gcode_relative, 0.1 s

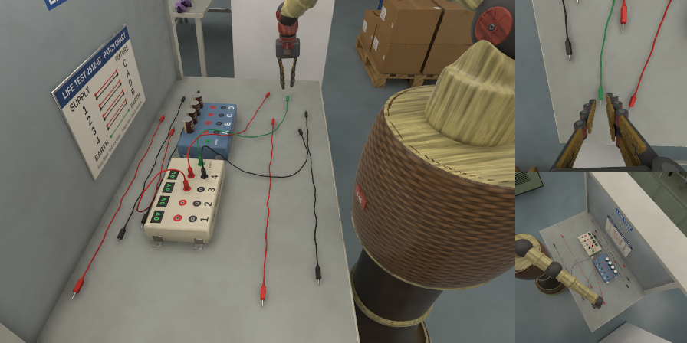R 241 -762 84, -7 -5 -100, 99 -15 -6, 22. Base. Camera 481 472 730, -7 -73 -68, -100 9 0

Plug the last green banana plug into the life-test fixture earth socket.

G91 G1 X-2.3 Y-4.7 Z-6.0 A-0.4 B-0.9 C-1.0 S22.0
